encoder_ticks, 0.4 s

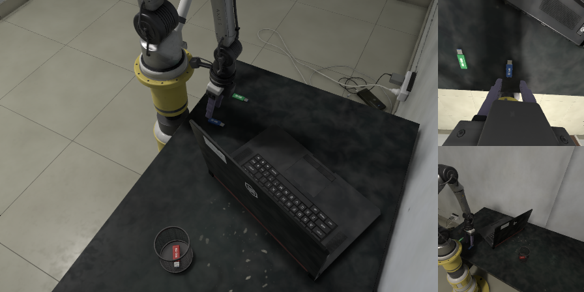R joints 1 -6 59 119 -2 19 2, 165 -6 73, -20 0 -98, -3 -100 1, 40. Camera 532 -625 886, -29 51 -81, 88 48 -1
2063,1981,2721,3406,2030,2261,2070,40

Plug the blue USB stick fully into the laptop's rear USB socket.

2047,1990,2723,3399,2046,2262,2050,40
